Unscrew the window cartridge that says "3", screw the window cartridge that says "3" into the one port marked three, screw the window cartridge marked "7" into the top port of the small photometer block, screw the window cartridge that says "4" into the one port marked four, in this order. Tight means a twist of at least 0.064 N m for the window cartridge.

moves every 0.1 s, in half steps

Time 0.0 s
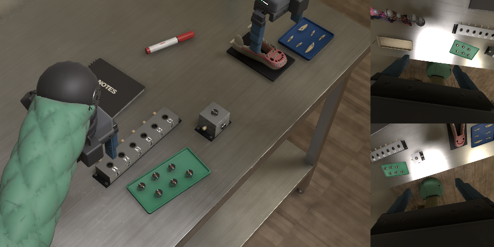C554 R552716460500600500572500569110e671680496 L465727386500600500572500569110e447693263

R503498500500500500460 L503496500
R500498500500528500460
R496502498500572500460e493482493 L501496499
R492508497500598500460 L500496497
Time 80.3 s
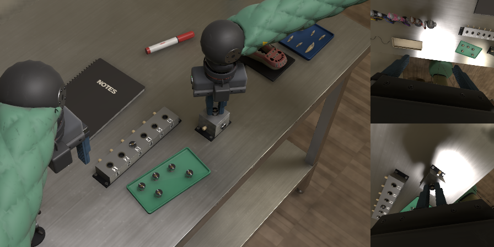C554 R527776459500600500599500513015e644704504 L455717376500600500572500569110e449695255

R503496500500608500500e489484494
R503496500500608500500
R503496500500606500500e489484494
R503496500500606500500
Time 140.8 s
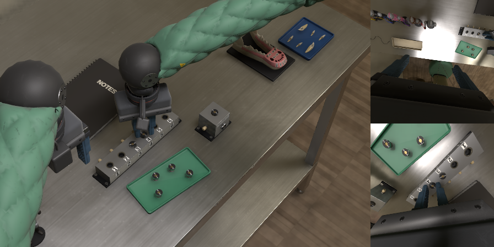C554 R487780446500600500403500474020e603693488 L455716376500600500572500569110e449694255

R501498499499396501500
R503498500499396501500e491536508
R503498500501396501500
R503496500501394501500
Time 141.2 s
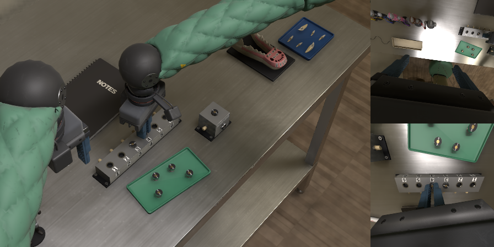C554 R487780446500600500460500408009e603699491 L455716376500600500572500569110e449694255

R503498500500394500500
R503498500500394500500e491534505
R503498500500394500500
R503498500500396500500
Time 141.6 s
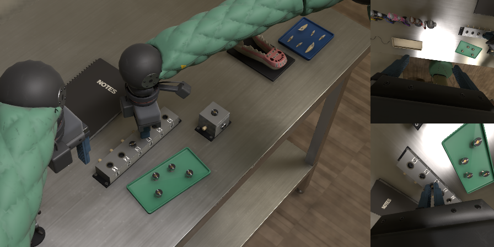C554 R487780446500600500539500408009e604705492 L455716376500600500572500569110e449694255

R503498497499394501500e491528503
R503498497499394501500
R503496500500398500500
R503498500500396500500
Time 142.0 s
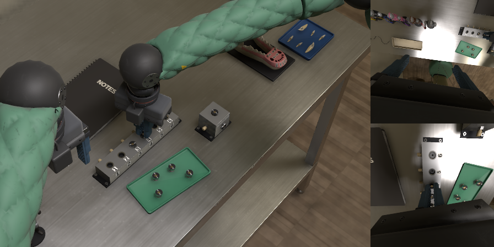C554 R487780446500600500593500464009e604710494 L455716376500600500572500569110e449694255

R503498500500396500500e490526501
R503498500500396500500
R503496500500396500500
R503498500500396500500e492522500
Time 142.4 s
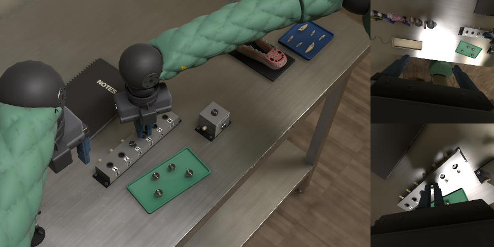C554 R487780446500600500594500533009e604714495 L455716376500600500572500569110e449694255

R503498500499396501500
R503498500500402500500
R503498500500440500500
R501496499500480500500
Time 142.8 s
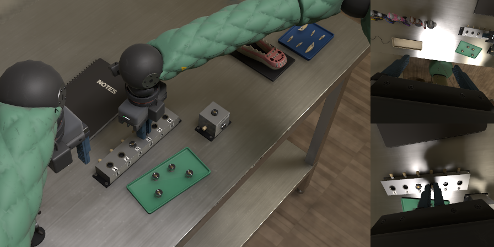C554 R487780446500600500554500584009e604717495 L455716376500600500572500569110e449694255

hold
R503498500
hold
R503504500
R501508501501508501500
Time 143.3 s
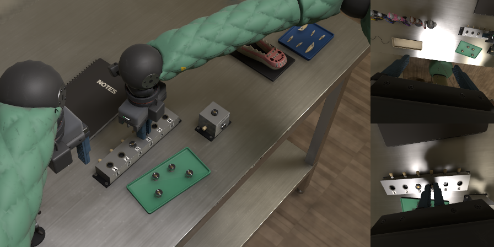C554 R487781446500600500554500584009e604717495 L455716376500600500572500569110e449694255

R503508500501546501500e490502495
R503512500500586500500e489496494
R503512500499606499500e489496494
R503512500500612500500
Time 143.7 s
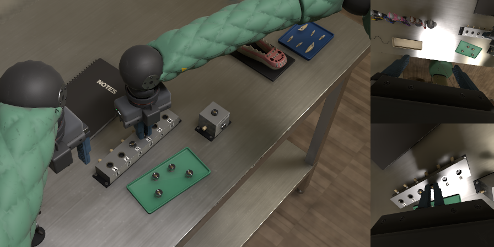C554 R487781446500600500590500544009e604714494 L455716376500600500572500569110e449694255

R503512500500608500500
R503512500500608500500
R504512502500610500500e493496496
R504514502500612500500e492492494
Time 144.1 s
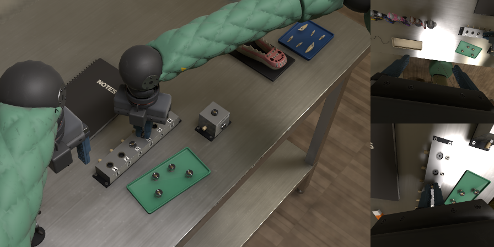C554 R487781446500600500593500464009e604711494 L455717376500600500572500569110e449694255

R504514502500612500500e488494493
R504514502499610499500e488494493
R504514502499610499500
R504514502501610499500
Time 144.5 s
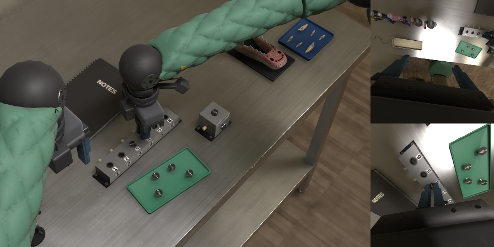C554 R487781446500600499546499411009e604707493 L455716376500600500572500569110e449694255

R506514500501610499500
R504514499500610500500e489488491
R504514499500610500500e488486490
R504516499500608497500e485490490
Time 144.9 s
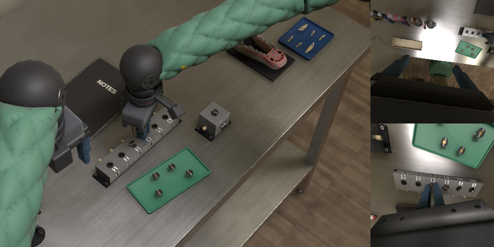C554 R487781446499600500464499407009e604702491 L455716376500600500573500569110e449694255

R504516499499608499500e485490490
R504516499500612500500
R504516499499610499500
R506518497499608499500
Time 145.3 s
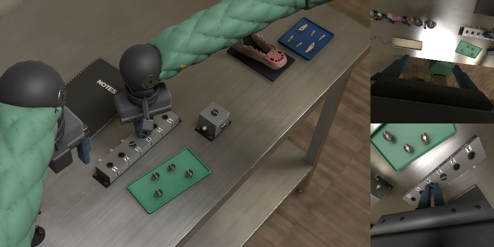C554 R487781447499600500407499463009e603696489 L455716376500600500572500569110e449694255

R504518496500610500500e484484485
R504518496500612500500e482482484
R503518494499612499500e481484482
R502516496497604500500e482486484
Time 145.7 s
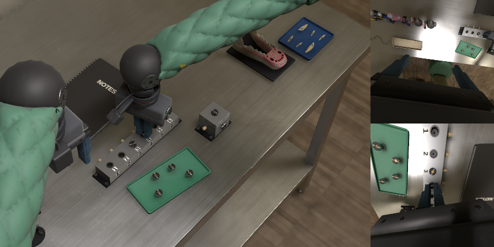C554 R487781447500600500415500553009e602689486 L455716376500600500572500569110e449694255

R500508497499564501500e488494490
R501496499500522500519
R503486497
R503478497
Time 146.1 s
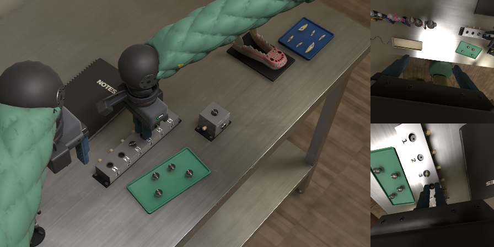C554 R487781447501600500433500575025e602686484 L454717376500600500572500569110e449694255

R504478499
R504484499
hold
hold
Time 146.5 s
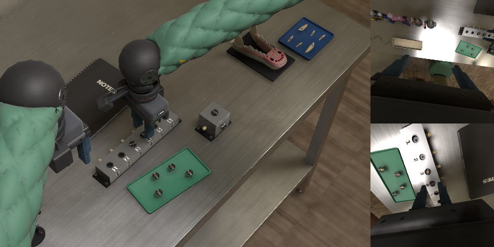C554 R487777446500600500433500575028e603685484 L455716376500600500573500569110e449694255

hold
R503498500
hold
R503488500
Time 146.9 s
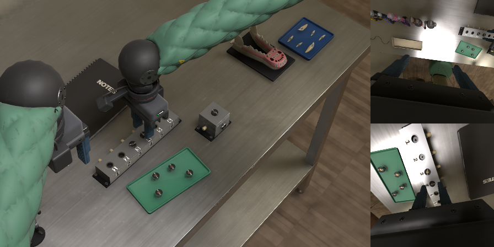C554 R487778446500600500433500575028e603685484 L455716376500600500572500569110e449694255

R503478500
R503462500
R503450500
R503440500
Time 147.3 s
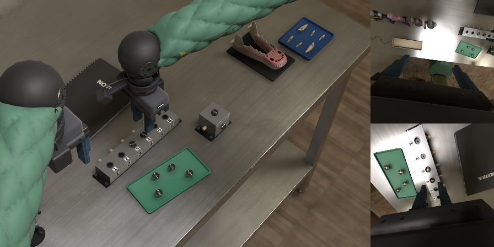C554 R487770446500600500433500575028e604682484 L455716376500600500572500569110e449694255

R503442500
R503450500
R503460500
R503472500
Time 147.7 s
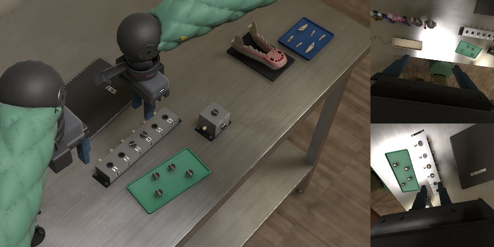C554 R487760446500600500433500575028e606677482 L455716376500600500572500569110e449694255

R503482500
hold
hold
hold
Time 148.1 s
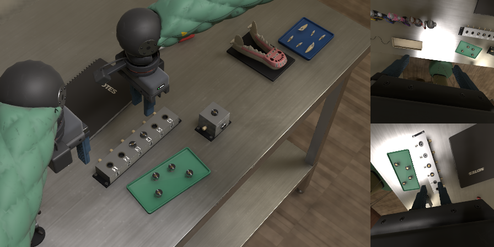C554 R487758447500600500433500575028e607677482 L455716376500600500572500569110e449694255

hold
hold
hold
hold
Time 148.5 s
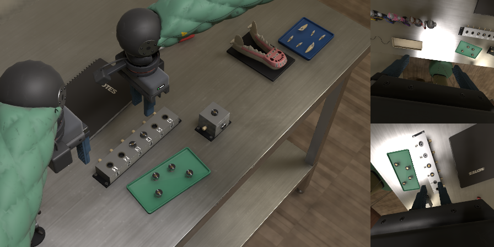C554 R487758446500600500433500575028e607677482 L455716376500600500572500569110e449694255

hold
hold
hold
hold
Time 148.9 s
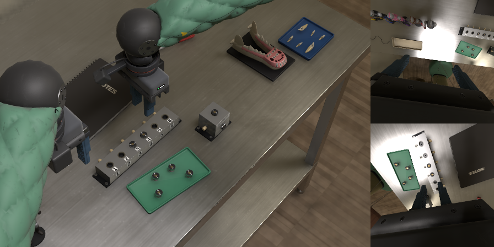C554 R487758446500600500433500575028e607677482 L455716376500600500572500569110e449694255

done
